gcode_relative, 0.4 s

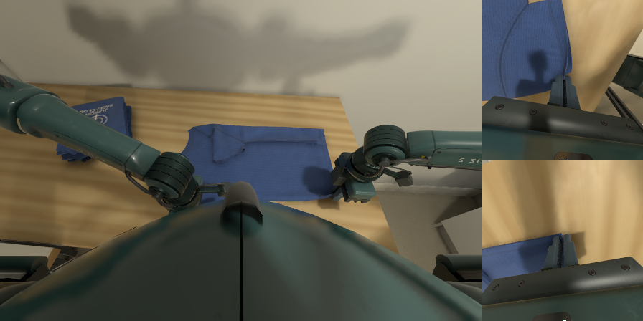R 321 -262 14, 1 0 -100, -100 7 -1, 6. L 256 115 14, 0 0 -100, -100 8 0, 3. Base. Head 0 54. Camera 101 0 479, 58 0 -81, 0 -100 0

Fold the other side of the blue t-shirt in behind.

T1 G91 G1 X1.6 Y-0.4 Z0.1 A0.0 B0.0 C0.0 S7.4
T2 G91 G1 X1.6 Y-0.2 Z0.1 A0.2 B0.2 C0.0 S0.1
